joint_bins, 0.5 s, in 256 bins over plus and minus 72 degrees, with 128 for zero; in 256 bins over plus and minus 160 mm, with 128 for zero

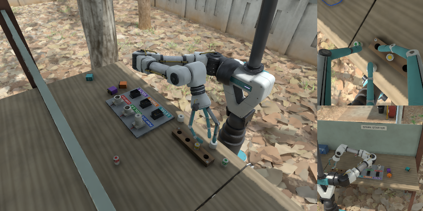R joints 104 38 -73 125 -81 73 -3, 397 76 118, 8 52 -85, 6 -86 -51, 46, tips 0 -30 200, 25 14 199, -25 15 200. Torso joints 205. Base. Camera 897 378 775, -46 -60 -65, -80 60 1

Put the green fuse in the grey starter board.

121 119 127 134 111 117 80 67 128 128 128 128 128 128 128 128 128 128 128 128 128
